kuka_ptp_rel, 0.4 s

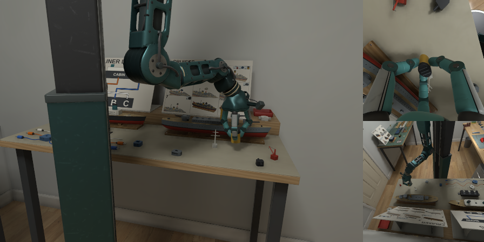R joints -27 -15 109 -24 -54 -142, 362 98 69, 11 4 -99, -99 6 -11, 21, tips 0 -18 151, 18 10 152, -15 9 152. Torso joints 813. Base. Camera -54 -598 322, 28 92 -26, 96 -29 2

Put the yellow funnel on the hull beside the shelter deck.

PTP_REL {A1 -8.63, A2 -4.28, A3 11.51, A4 -8.91, A5 1.20, A6 12.15}
GRIP(5.8)
SET_thumb({thumb_x 0.0, thumb_y 1.5, thumb_z 0.0})
SET_index({index_x -1.8, index_y -1.4, index_z -0.9})
SET_middle({middle_x 1.3, middle_y -0.8, middle_z -1.0})
